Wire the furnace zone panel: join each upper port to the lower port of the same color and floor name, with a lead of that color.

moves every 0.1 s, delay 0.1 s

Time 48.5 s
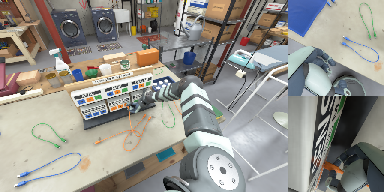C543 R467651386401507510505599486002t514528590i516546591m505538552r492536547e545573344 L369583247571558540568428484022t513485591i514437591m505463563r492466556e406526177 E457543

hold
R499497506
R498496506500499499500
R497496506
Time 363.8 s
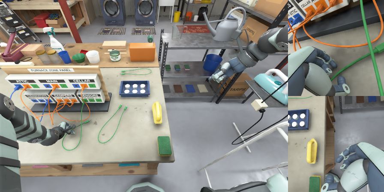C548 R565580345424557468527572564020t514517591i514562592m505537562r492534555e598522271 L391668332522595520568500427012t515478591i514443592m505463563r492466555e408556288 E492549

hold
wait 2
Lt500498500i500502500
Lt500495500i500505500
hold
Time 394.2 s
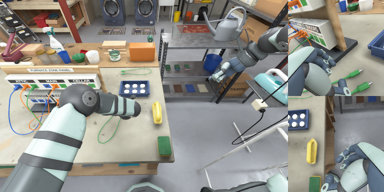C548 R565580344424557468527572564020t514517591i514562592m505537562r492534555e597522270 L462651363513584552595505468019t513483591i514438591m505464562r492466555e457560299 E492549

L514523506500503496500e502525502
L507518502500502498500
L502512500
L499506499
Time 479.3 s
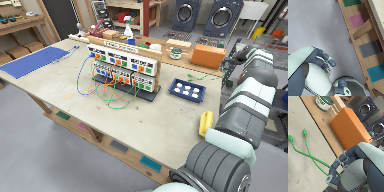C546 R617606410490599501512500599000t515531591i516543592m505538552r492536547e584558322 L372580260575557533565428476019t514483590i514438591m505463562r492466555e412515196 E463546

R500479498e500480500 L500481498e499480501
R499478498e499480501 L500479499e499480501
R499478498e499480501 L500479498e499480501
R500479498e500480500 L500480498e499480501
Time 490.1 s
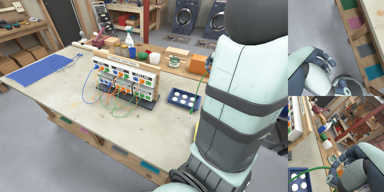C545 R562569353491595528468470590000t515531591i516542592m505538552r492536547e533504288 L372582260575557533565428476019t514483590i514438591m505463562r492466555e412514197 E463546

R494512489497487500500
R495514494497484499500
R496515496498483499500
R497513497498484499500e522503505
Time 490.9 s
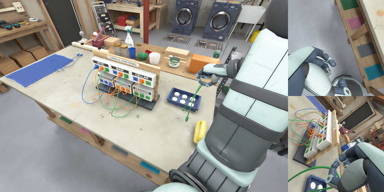C545 R557579347484597517435476572000t515531591i516542592m505538552r492536547e547504290 L372582260575557533565428476019t514483590i514438591m505463562r492466555e411514197 E463546

hold
hold
R501500499500500500500
hold
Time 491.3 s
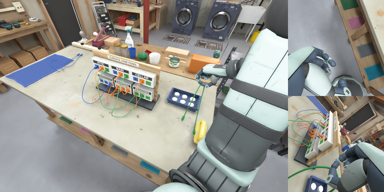C545 R557580347484597517434477571000t515531591i516542592m505538552r492536547e548504290 L372582261575557533565428476019t514483590i514438591m505463562r492466555e412514197 E463546

hold
hold
hold
hold
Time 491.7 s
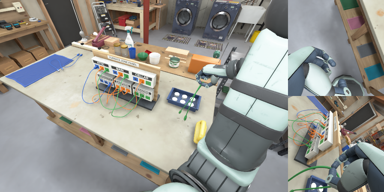C545 R557580347484597517434477571000t515531591i516542592m505538552r492536547e547505290 L372582261575557533565428476019t514483590i514438591m505463562r492466555e412514197 E463546

hold
hold
hold
hold
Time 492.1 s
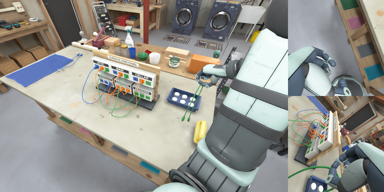C545 R557580347484597517434477571000t515531591i516542592m505538552r492536547e548505290 L372582261575557533565428476019t514483590i514438591m505463562r492466555e412514197 E463546

hold
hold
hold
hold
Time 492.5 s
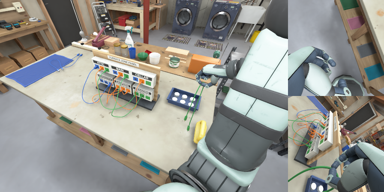C545 R557580347484597517434477571000t515531591i516542592m505538552r492536547e548505290 L372582261575557533565428476019t514483590i514438591m505463562r492466555e412514197 E463546

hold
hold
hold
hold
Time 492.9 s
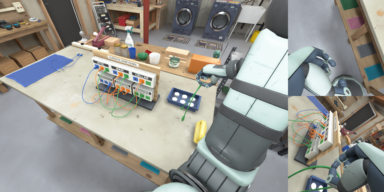C545 R557580347484597517434477571000t515531591i516542592m505538552r492536547e548505290 L372582261575557533565428476019t514483590i514438591m505463562r492466555e412514197 E463546

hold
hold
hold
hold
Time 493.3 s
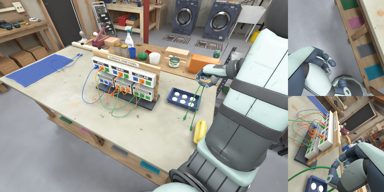C545 R557580347484597517434477571000t515531591i516542592m505538552r492536547e548505290 L372582261575557533565428476019t514483590i514438591m505463562r492466555e412514197 E463546

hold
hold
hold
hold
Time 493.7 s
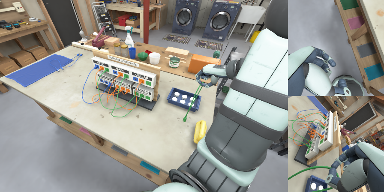C545 R557580347484597517434477571000t515531591i516542592m505538552r492536547e548505290 L372582261575557533565428476019t514483590i514438591m505463562r492466555e412514197 E463546

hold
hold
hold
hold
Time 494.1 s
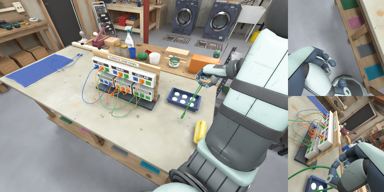C545 R557580347484597517434477571000t515531591i516542592m505538552r492536547e548505290 L372582261575557533565428476019t514483590i514438591m505463562r492466555e412514197 E463546

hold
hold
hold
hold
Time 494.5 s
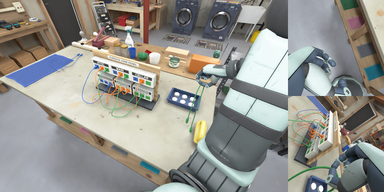C545 R557580347484597517434477571000t515531591i516542592m505538552r492536547e548505290 L372582261575557533565428476019t514483590i514438591m505463562r492466555e412514197 E463546

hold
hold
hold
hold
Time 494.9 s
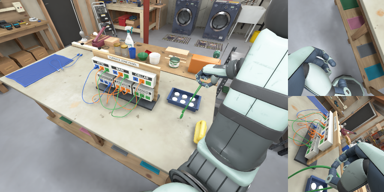C545 R557580347484597517434477571000t515531591i516542592m505538552r492536547e548505290 L372582261575557533565428476019t514483590i514438591m505463562r492466555e412514197 E463546

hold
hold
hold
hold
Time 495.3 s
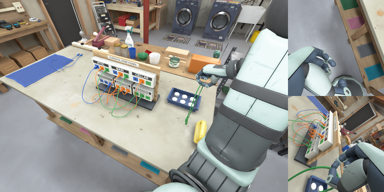C545 R557580347484597517434477571000t515531591i516542592m505538552r492536547e548505290 L372582261575557533565428476019t514483590i514438591m505463562r492466555e412514197 E463546

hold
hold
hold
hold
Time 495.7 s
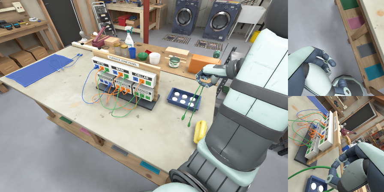C545 R557580347484597517434477571000t515531591i516542592m505538552r492536547e548505290 L372582261575557533565428476019t514483590i514438591m505463562r492466555e412514197 E463546

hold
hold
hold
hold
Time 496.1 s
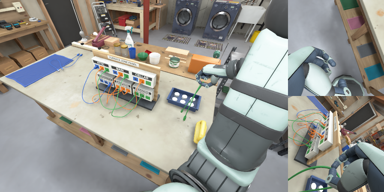C545 R557580347484597517434477571000t515531591i516542592m505538552r492536547e548505290 L372582261575557533565428476019t514483590i514438591m505463562r492466555e412514197 E463546

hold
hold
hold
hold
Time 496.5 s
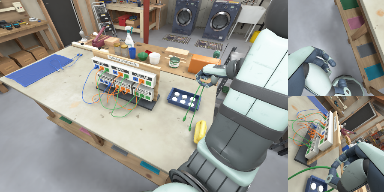C545 R557580347484597517434477571000t515531591i516542592m505538552r492536547e548505290 L372582261575557533565428476019t514483590i514438591m505463562r492466555e412514197 E463546

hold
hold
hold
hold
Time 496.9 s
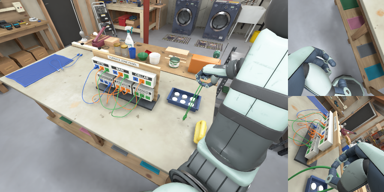C545 R557580347484597517434477571000t515531591i516542592m505538552r492536547e548505290 L372582261575557533565428476019t514483590i514438591m505463562r492466555e412514197 E463546

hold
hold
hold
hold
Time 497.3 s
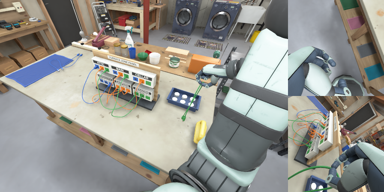C545 R557580347484597517434477571000t515531591i516542592m505538552r492536547e548505290 L372582261575557533565428476019t514483590i514438591m505463562r492466555e412514197 E463546

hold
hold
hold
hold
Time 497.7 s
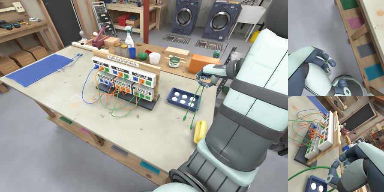C545 R557580347484597517434477571000t515531591i516542592m505538552r492536547e548505290 L372582261575557533565428476019t514483590i514438591m505463562r492466555e412514197 E463546

R500501499500498500500
R499504499500495499500
R499507500499491499500
R498510500499488499500
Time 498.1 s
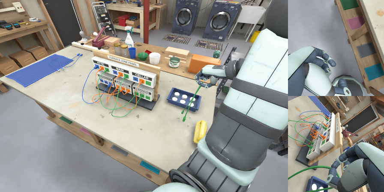C545 R557581347484597516430477567000t515531591i516542592m505538552r492536547e548505291 L372582261575557533565428476019t514483590i514438591m505463562r492466555e412514197 E463546

R497513501499485498500
R496516500498483498500
R494517500498483498500e512509514
R492517500499484498500e511507510
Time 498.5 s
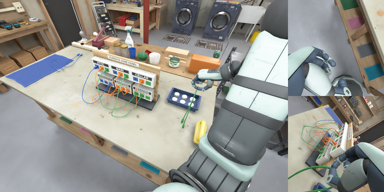C545 R555588348484598509415481550000t515531591i516542592m505538552r492536547e553508297 L372582261575557533565428476019t514483590i514438591m505463562r492466555e412514197 E463546

R490518500499487498500e504507511
R487519499499489498500
R483521499499491497500
R481522500499493497500
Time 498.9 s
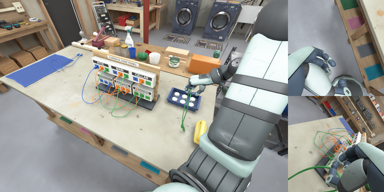C545 R549596348486599505407485532000t515531591i516542592m505538552r492536547e555512303 L372582260575557533565428476019t514483590i514438591m505463562r492466555e411514197 E463546

R481523500500494497500
R481523500500494497500
R481522499499494497500
R480522499499495498500
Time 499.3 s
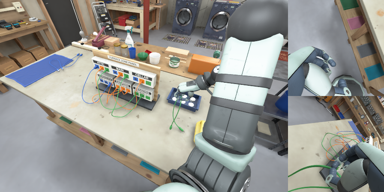C546 R541607348490599503403490523000t515531591i516542592m505538552r492536547e549515310 L372582260575557533565428476019t514483590i514438591m505463562r492466555e412514197 E463546

R479522500500496498500
R478522500500496498500
R478521500500497499500
R477521500500498499500
